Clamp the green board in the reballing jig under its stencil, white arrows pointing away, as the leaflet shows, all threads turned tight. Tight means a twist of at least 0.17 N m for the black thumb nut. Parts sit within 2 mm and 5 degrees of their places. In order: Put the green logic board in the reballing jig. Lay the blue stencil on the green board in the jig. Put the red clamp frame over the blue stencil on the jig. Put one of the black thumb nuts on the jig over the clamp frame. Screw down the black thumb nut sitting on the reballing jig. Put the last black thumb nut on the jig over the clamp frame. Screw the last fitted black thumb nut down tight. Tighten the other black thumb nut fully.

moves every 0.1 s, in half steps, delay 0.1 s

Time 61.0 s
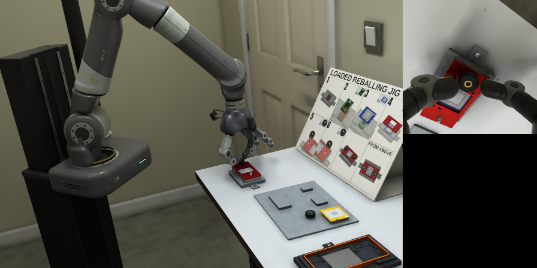C521 R512649575500600500562500578024t500475658i530622659m500522661r470624657e438515568

R498500501500400500500
R498500501500400500500
R499500498500400500500
R499500498500400500500
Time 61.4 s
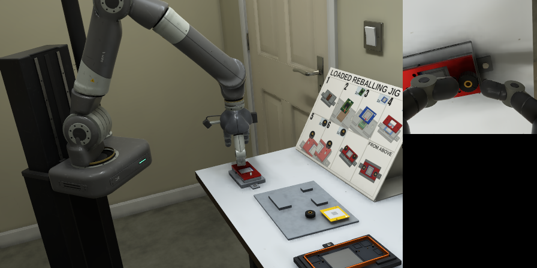C521 R512649575500600500490500599024t500475658i530622659m500522661r470624657e438515564

R500500500500400500500
R500500500500400500500
R499500498500402500500
R499500498500416500500
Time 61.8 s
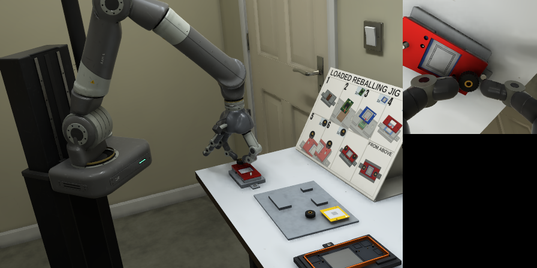C521 R512649575500600500423500564024t500475658i530622659m500522661r470624657e438515560

R500500500500434500500
R500500500500462500500
hold
hold
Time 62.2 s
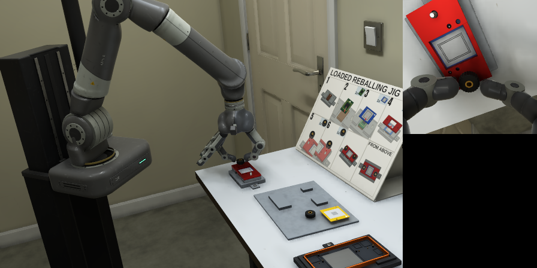C521 R512649575500600500402500519024t500475658i530622659m500522661r470624657e439516558

R500500500500500500500t500503500i500502498m500497500
Rt500505500m500494500
Rt500505500
Rt500504500i500503497m500494500
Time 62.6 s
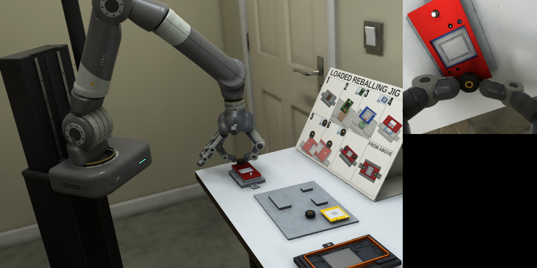C521 R512649575500600500402500518020t500477658i530621660m500520661r470624657e439516558

Rt500499500m500498499
Rt500501498i500501499m500495497r500497503
Ri500498502r500493506
R501500502t500503498i500495504m500494497r500493506
R501498502500502500500i500495504m500495498r500492506
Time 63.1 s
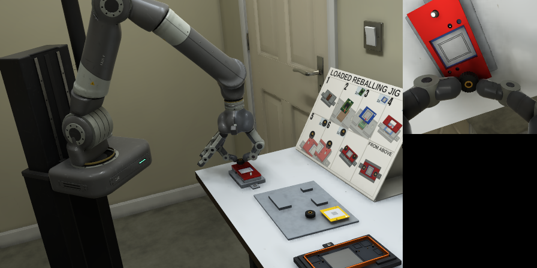C521 R512649575500600500402500518016t500478658i530620662m500517660r470622659e439516558

R501498502500520500500i500495504r500493505
R501500502500542500500i500496503r500493505
R501500502500568500500r500492505
R501500502500590500500
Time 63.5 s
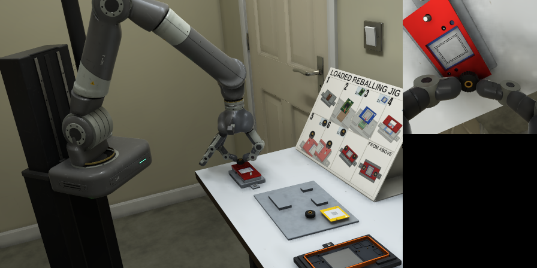C521 R512649575500600500404500529016t500478658i530615665m500517660r470614666e439515558

R501500502500600500500r500495503
R503500501500600500500i500499501r500495503
R503500501500600500500
R503500501500600500500
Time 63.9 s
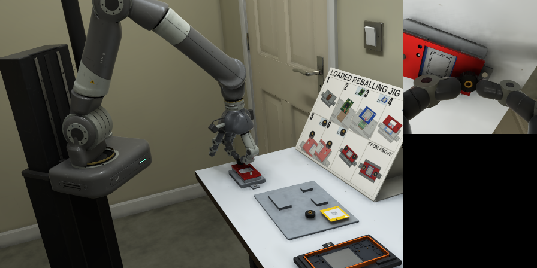C521 R512649575500600500452500588016t500478658i530612667m500517660r470606670e438515562

R502500499500600500500i500500499r500498501
R502500499500602500500
R500500500500602500500
R500500500500600500500i500495503
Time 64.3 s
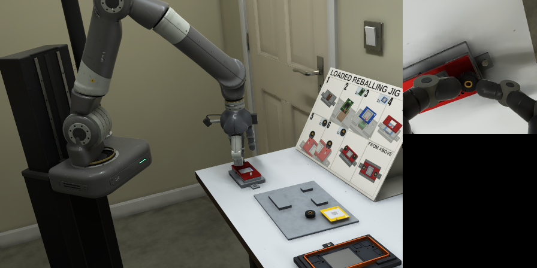C521 R512649575500600500518500598016t500478658i530611668m500517660r470603672e438515565

R500500500500600500500i500492505
R500500500500600500500
R500500500500600500500
R500500500500600500500
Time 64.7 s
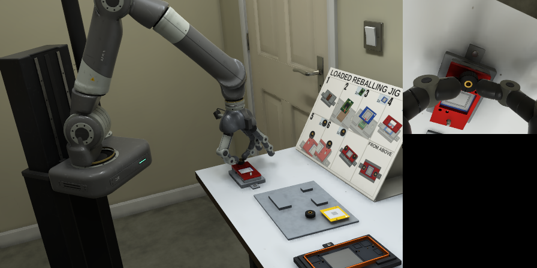C521 R512649575500600500587500550016t500478658i530605671m500517660r470603672e438515568

R500500500500600500500
R500500500500600500500
R500500500500602500500
R498500501500602500500
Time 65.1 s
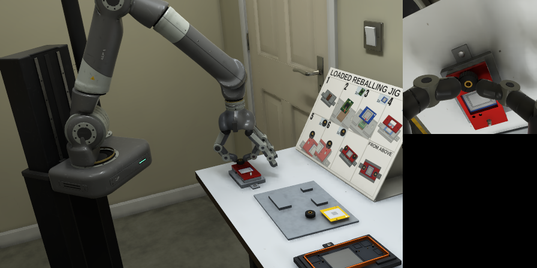C521 R513649575500600500597500475016t500478658i530604672m500517660r470603672e438515572

R498500501500600500500
R498500501500600500500e497502521
R498500501500602500500
R498500501500604500500
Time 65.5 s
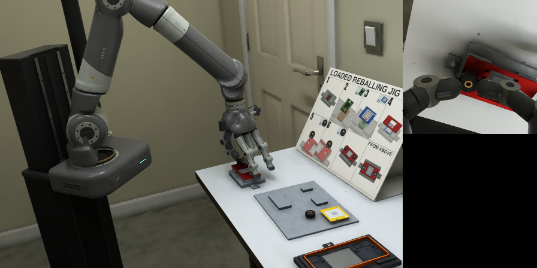C521 R512649575500600500551500414016t500478658i530604672m500517660r470603672e438515575

R498500501500604500500
R498500501500604500500
R498500501500606500500
R499500503500606500500
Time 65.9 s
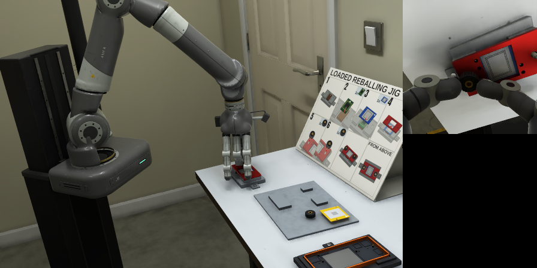C521 R512649575500600500474500403016t500478658i530604672m500518661r470603672e437515579

R499500503500606500500
R499500503500604500500
R499500503500604500500
R501500502500606500500
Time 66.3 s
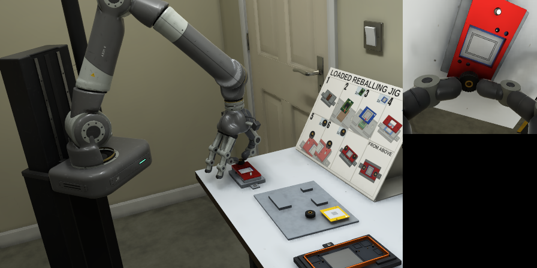C521 R512649575500600500412500452016t500478658i530604672m500518661r470603672e437516584

R501500502500594500500e500506531
R501500502500574500500e501508538
R501500502500546500500
R500500500500520500500e500504518
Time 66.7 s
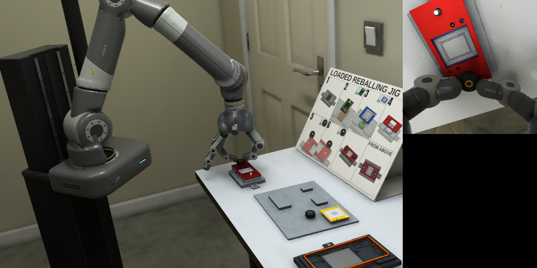C521 R512649575500600500402500521016t500478658i530604672m500518661r470603672e437517590

hold
hold
hold
hold
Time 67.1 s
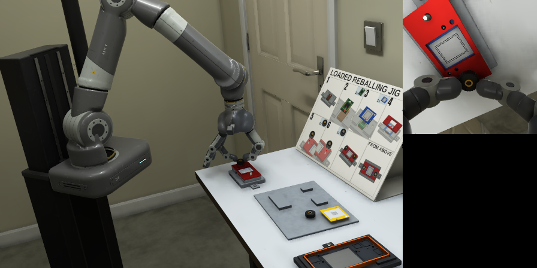C521 R512649575500600500404500529016t500478658i530604672m500517660r470603672e437517593

R500500500500476500500t500502499m500496498
R499500498500448500500t500501500m500499500
R501500497500420500500t500499500m500501500
R501500497500400500500t500498500m500503500
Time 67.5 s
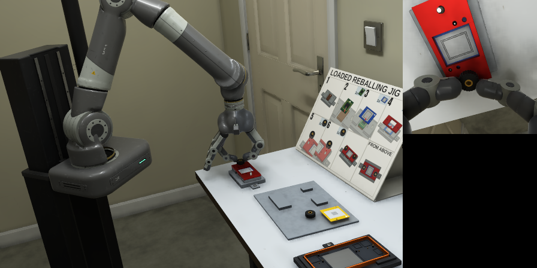C521 R512649575500600500400500503016t500478658i530604672m500517660r470603672e437517591

R502500499500394500500t500496500m500504500
R500500500500394500500t500497500
R500500500500394500500i500501499m500503500r500501499
R500500500500394500500i500511493r500511493
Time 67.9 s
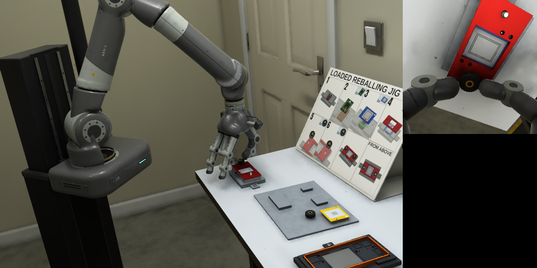C521 R512649575500600500429500429023t500475658i530604672m500521661r470603672e437516585

R502500499500394500500t500501500i500515490r500515490
R502500499502396499500i500515490r500515490
R500500500502396499500i500511491r500512491
R500500500500394500500i500507494r500508494
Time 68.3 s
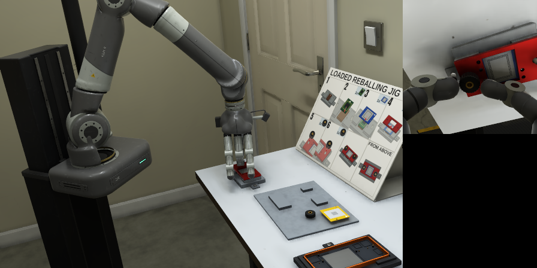C521 R512649575500600500492500400024t500476658i530617664m500522661r470616664e438515580

R500500500500394500500i500505496r500505495
R500500500500396500500r500503498
R500498500500396500500
R500498500500396500500
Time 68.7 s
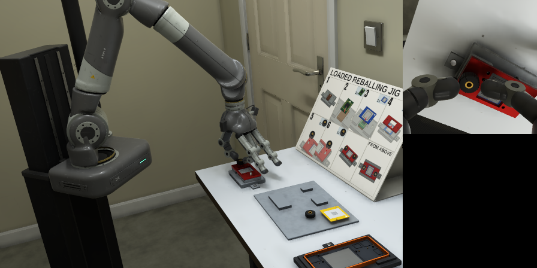C521 R512649575500600500567500426023t500476658i530625657m500523661r470623658e438515576

R500500500500396500500
R500500500500398500500
R501500502500400500500
R500500500500400500500
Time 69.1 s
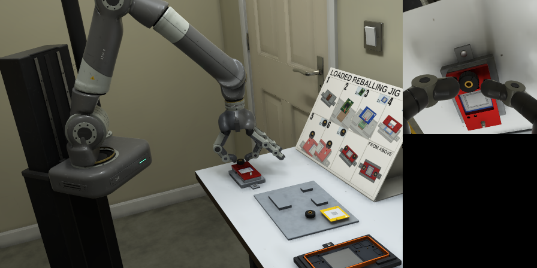C521 R512649575501600500600499506023t500476658i530625657m500523661r470625657e438515572

R498500501500400500500
R498500501500400500500
R500500500500400500500e501502493
R500500500498400501500
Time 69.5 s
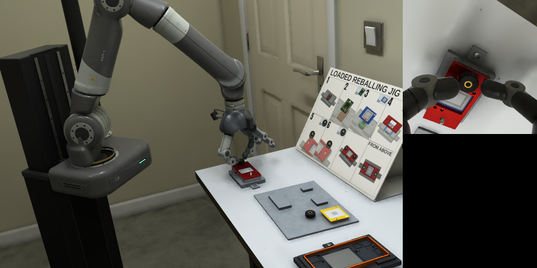C521 R512649575501600500574499568023t500476658i530625657m500523661r470625657e438515568

R498500501500400500500
R497500499500400500500
R499500498500400500500
R500500500500400500500
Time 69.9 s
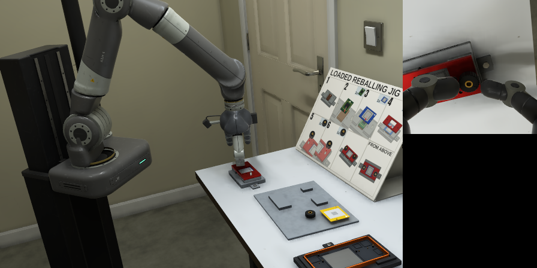C521 R512649575500600500505500600023t500476658i530625657m500523661r470625657e438515566

R500500500500400500500
R500500500500400500500
R499500498500400500500
R499500498500404500500
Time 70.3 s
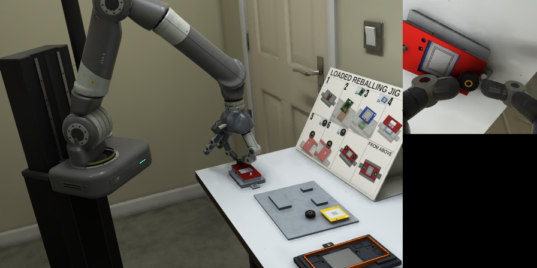C521 R512649575500600500427500568023t500476658i530625657m500523661r470625657e438515562

R500500500500420500500
R500500500500440500500
R500500500500468500500
R500500500500490500500
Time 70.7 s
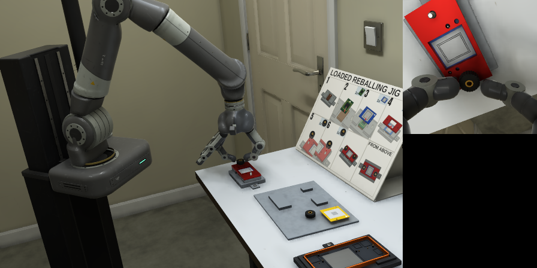C521 R512649575500600500402500520023t500476658i530625657m500523661r470624657e439516559

hold
hold
Rt500505500m500494500
hold
hold
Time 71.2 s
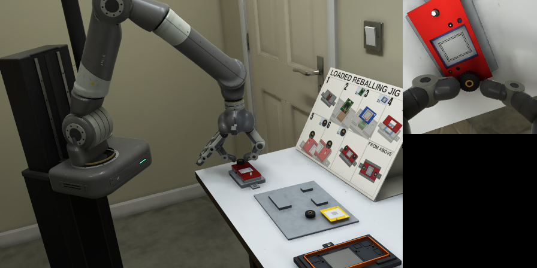C521 R512649575500600500402500519019t500478658i530625657m500520661r470624657e439516558

Rt500499500m500499499
Rt500501498i500499501m500496497r500498502
Ri500495505m500495497r500493506
Rt500503498i500492507m500495498
Ri500491507r500492506
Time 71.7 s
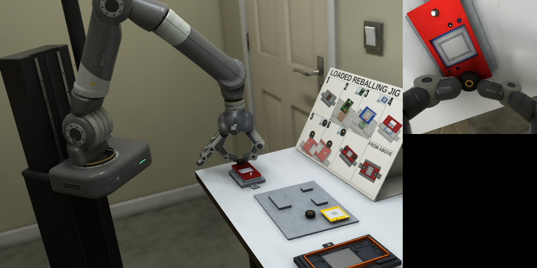C521 R512649575500600500402500519017t500478658i530623658m500518660r470623659e439516558

R500500500500512500500i500493506r500493506
R500500500500536500500r500492506
R500500500500562500500i500495504r500492505
R500500500500584500500i500497502r500496503
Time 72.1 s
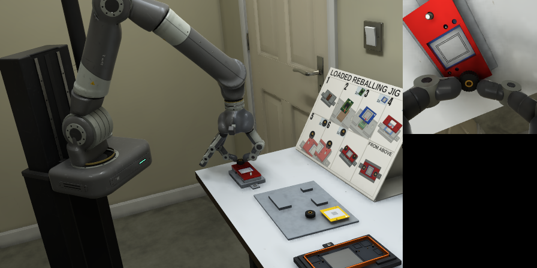C521 R512649575500600500405500531017t500478658i530614666m500518660r470614666e439516559

R500500500500596500500i500499501r500497502
R500500500500600500500r500497502
R500500500500602500500r500499500
R500500500500600500500
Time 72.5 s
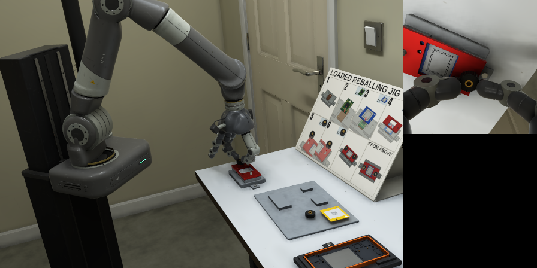C521 R512649575500600500447500585017t500478658i530610669m500518660r470608670e438515562

R500500500500600500500r500499500
R500500500500600500500r500496502
R500500500500600500500e498498523
R500500500500602500500
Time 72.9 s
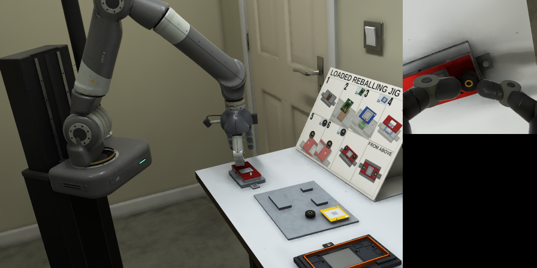C521 R512649575500600500521500598017t500478658i530611668m500518660r470606670e438515566

R500500500500600500500
R500500500500600500500
R498500501500600500500
R498500501500600500500
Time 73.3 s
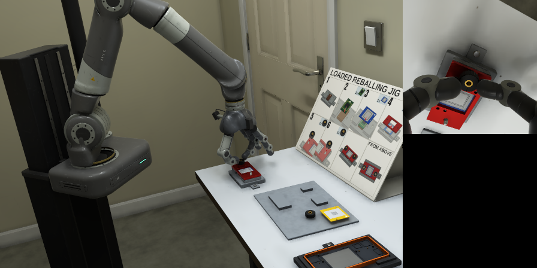C521 R512649575500600500584500555017t500478658i530611668m500518660r470604672e438515570

R500500500500600500500
R500500500500602500500
R500500500500604500500
R500500500500604500500
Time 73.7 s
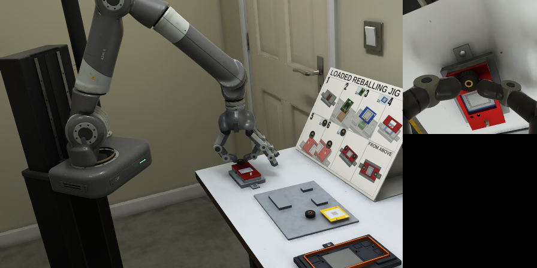C521 R512649575500600500599500490017t500478658i530611668m500518660r470604672e438515573

R500500500500604500500
R500500500500604500500
R500500500500606500500
R500500500500606500500
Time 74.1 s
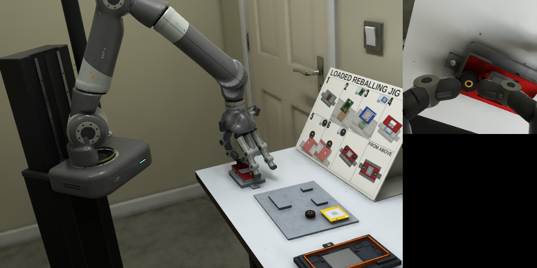C521 R512649575500600500554500416017t500478658i530611668m500518660r470604672e438515576

R500500500500604500500
R500500500500606500500e497502526
R500500500500606500500
R500500500500604500500
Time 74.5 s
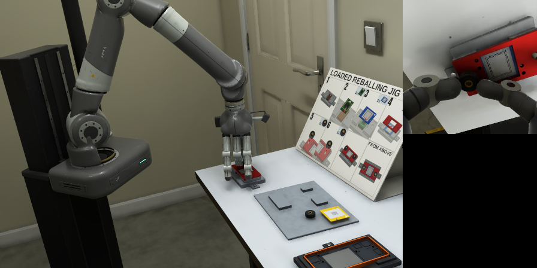C521 R512649575500600500486500401017t500478658i530611668m500518660r470604672e437515581

R500500500500604500500
R500500500498606501500
R500500500498606501500
R500500500500606500500
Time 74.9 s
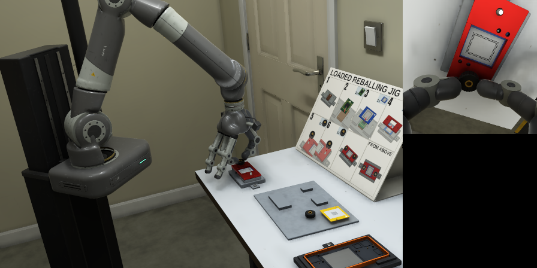C521 R512649575500600500413500451017t500478658i530611668m500518660r470604672e437516586

R500500500500596500500
R500502500500574500500e499508534
R500500500500548500500e500510536
R500500500500522500500
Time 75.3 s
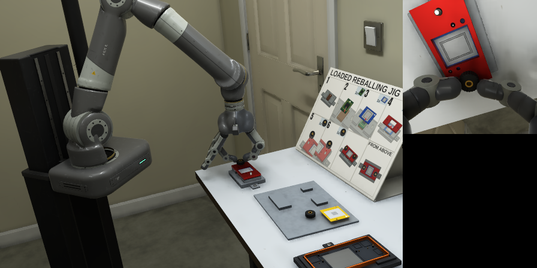C521 R512649575500600500402500519017t500478658i530611668m500518660r470604672e437518592

hold
hold
Rm500497499
Rt500501500m500499500
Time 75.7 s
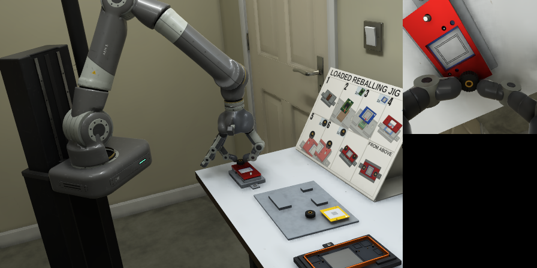C521 R512649575500600500404500529017t500478658i530611668m500518660r470604672e437518595

Rt500499500i500501500m500501500
Rt500498500m500502500
Rt500496500m500504500
Ri500502499m500504500r500503499
Rt500498500i500507495r500511493
Ri500510493r500515490
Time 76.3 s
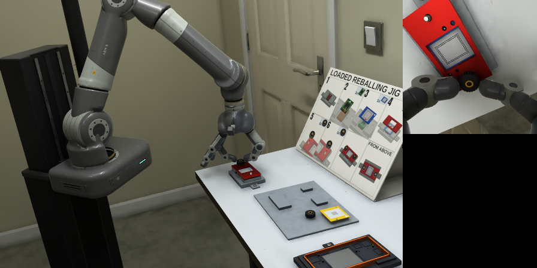C521 R512649575500600500404500529022t500476658i530611668m500521660r470604672e437518595

Ri500509493r500514490
Ri500506495r500511491
Ri500504496r500507494
R500496500i500503497
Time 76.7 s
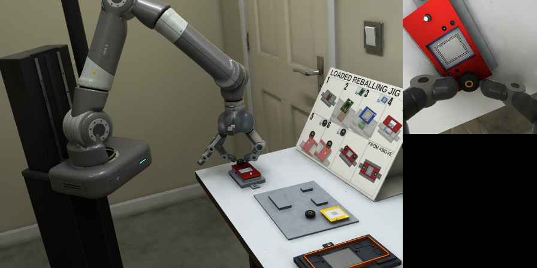C521 R512649575500600500404500529025t500474658i530621660m500523660r470620661e437518595

R500490500e494500510
R501480497500496500500i500505496e491498509
R503476492500488500500e491496500
R511482474500464500500i500504497
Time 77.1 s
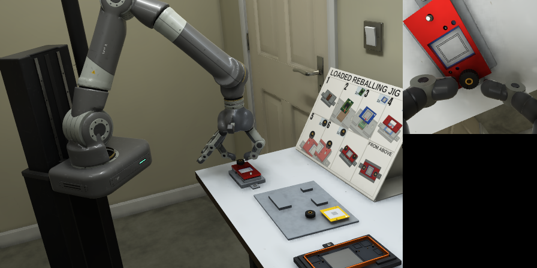C521 R512647575500600500404500527025t500474658i530622660m500523660r470624657e436518596

R522492455500436500500i500501499
R530498440500422500500
R534500431500420500500
R536500426500420500500
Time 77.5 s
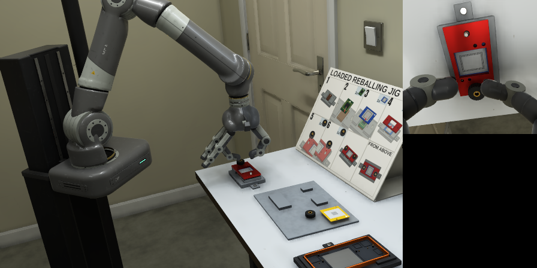C521 R515644568500600500400500493025t500474658i530625657m500523660r470624657e439518590

R538502420499418498500i500502498
R540504419499418498500
R541504417500418500500
R541504417500416500500
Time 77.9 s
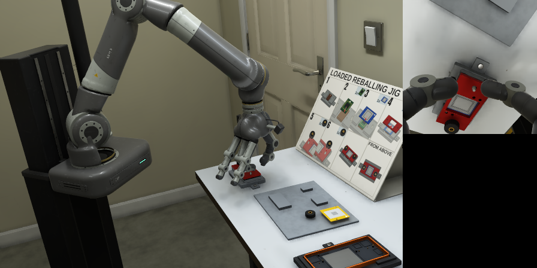C521 R525645549500600500428500430025t500474658i530623659m500523660r470624657e449521581

R542504414501416497500
R542504414501416497500
R542504414499416498500
R542504414499414498500
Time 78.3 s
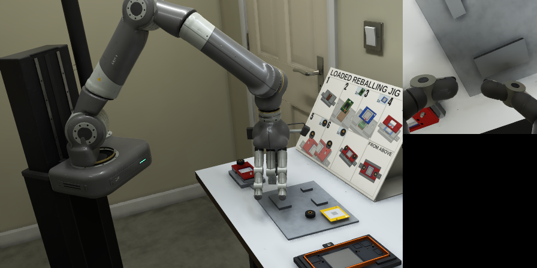C521 R534646530500600500485500401025t500474658i530623659m500523660r470624657e458526568

R542504414500414500500
R542504414500412500500
R541506421499410498500
R535504428499408498500
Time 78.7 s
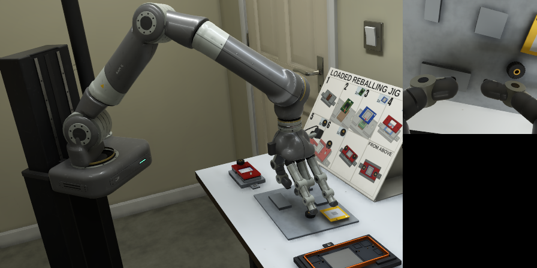C521 R543647511499600500549501413025t500474658i530623659m500523660r470624657e466534553

R526502444499424498500
R518502464501448497500
R509500482499472498500
hold
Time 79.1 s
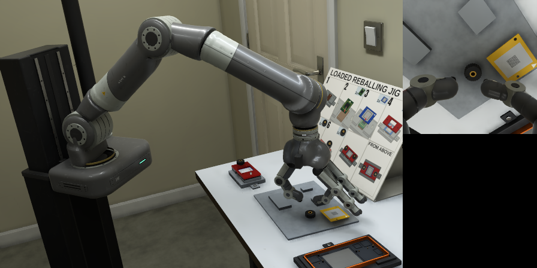C521 R549648499500600500588500453025t500474658i530623659m500523660r470624657e469541542

R501500502500500500500
hold
hold
R500508500
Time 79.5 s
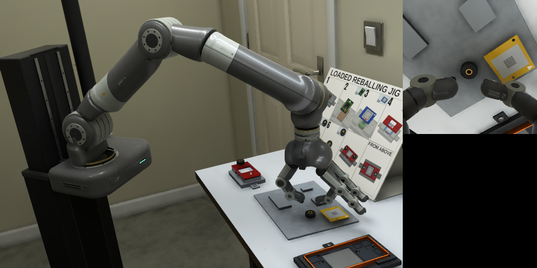C521 R550648498500600500590500457025t500474658i530623659m500523660r470624657e469542541

R500520500
R500528500
R500526500
R498522501
